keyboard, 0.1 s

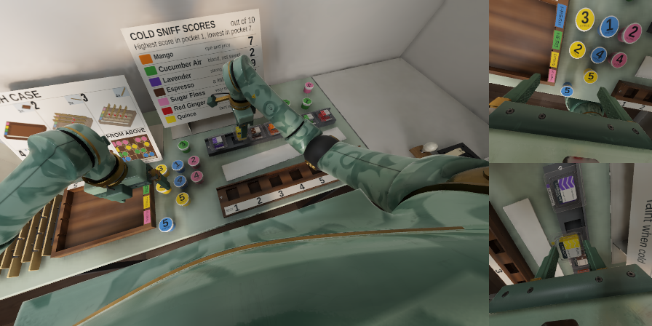R -11 471 389, 0 100 1, -30 -1 95, 48. L -274 431 138, 0 100 0, 95 0 30, 110. Base. Camera 573, 0 89 46, 100 0 0

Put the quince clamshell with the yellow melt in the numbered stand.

R> d22 s10 x6
